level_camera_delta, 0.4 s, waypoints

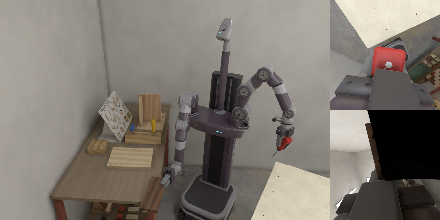R -15 1138 1219, -47 1 -88, 0 100 1, 23. L 743 939 1376, 0 100 -1, -94 0 -35, 46. Base. Camera 1908, 0 45 89, 100 0 0

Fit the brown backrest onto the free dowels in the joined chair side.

R500497500500500500477 L500499500500500500490 B500500500
